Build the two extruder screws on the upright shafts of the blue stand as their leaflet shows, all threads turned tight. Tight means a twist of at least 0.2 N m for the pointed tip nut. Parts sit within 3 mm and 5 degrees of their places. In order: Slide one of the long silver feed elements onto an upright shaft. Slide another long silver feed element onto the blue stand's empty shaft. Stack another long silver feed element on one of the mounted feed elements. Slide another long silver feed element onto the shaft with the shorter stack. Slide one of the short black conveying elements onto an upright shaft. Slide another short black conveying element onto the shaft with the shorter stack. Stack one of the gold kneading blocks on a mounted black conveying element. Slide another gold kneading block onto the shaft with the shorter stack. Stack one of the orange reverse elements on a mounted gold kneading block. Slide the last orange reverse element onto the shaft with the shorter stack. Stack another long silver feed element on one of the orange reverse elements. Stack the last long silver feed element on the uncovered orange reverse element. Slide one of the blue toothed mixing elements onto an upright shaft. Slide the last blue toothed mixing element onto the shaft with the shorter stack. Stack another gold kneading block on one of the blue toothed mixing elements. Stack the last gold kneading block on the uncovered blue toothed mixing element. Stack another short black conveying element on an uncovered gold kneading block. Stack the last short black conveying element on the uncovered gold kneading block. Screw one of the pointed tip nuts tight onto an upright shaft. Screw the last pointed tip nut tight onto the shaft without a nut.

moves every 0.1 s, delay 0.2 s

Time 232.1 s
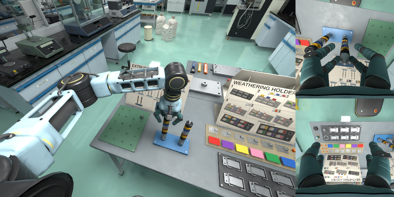C546 R626566272500600500405500532112t519434631i519566631m481566631r481434631e617528198 L521613330500600500405500531044t519530631i519470631m481482632r481519632e445567324 E519546

L493500509500569500500
L495499510501569500500e499492501
L498499510501569500500
L500499510501570500500
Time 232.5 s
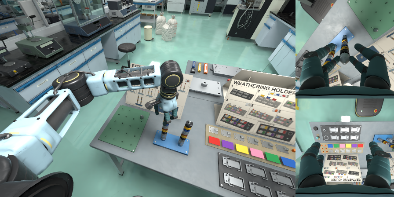C546 R626566272500600500405500532112t519434631i519566631m481566631r481434631e617528198 L519613333500600500464500593044t519530631i519470631m481482632r481518632e443566324 E519546

L503500510500570500500
L505500509500569500500
L506499507501562499500
L505499504501553499500e507494501
